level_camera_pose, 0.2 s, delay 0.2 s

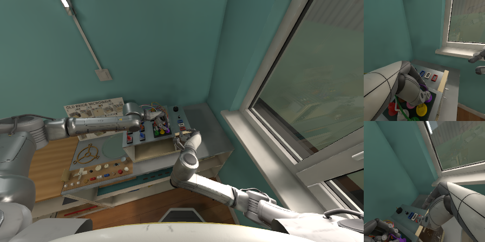R 16 522 382, -43 50 75, 86 0 50, 11, tips 15 31 134, 16 70 136, 7 47 80, -11 44 71. L -93 588 464, 43 87 -24, -50 1 -86, 0, tips 17 -40 134, 18 -58 135, 7 -47 73, -11 -45 65. Base. Head 0 49. Camera 1637, 0 75 66, 100 0 0
R504631345457550575586500550011t500500500i500500500m500500500r500500500 L477647366543587476450501414000t500500500i500500500m500500500r500500500 B500500500 E500500

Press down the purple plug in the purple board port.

R504631346457550575586500550011 L477648366542587476450500413000t500494498i501506498m500500502r500501501 E499500
